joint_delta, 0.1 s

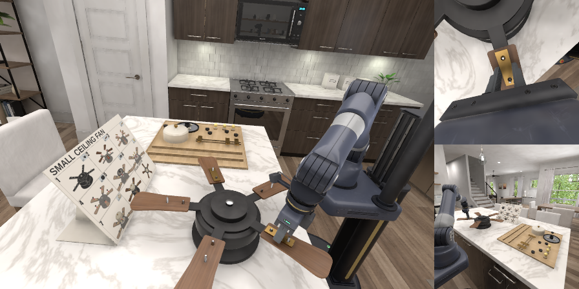R joints -52 49 55 -9 76 89, 446 433 133, 12 -9 -99, -58 -82 0, 25. Torso joints 560. Base. Camera 639 844 614, 0 -88 -47, -100 -4 7

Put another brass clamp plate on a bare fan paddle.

R501501502500497500492 B500500500
